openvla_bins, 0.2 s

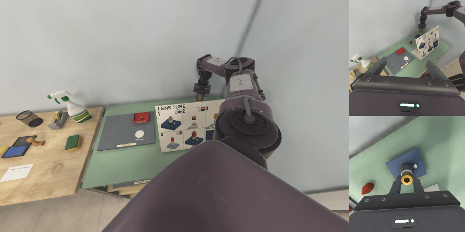R 191 -131 881, 0 63 77, 97 17 -14, 29. L -402 2 186, 43 -18 89, 82 49 -30, 110. Base. Head -50 51. Camera 709, 0 -63 -77

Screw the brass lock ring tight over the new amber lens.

129 129 128 128 83 73 0 128 128 128 128 128 128 255 128 128 128 128 128
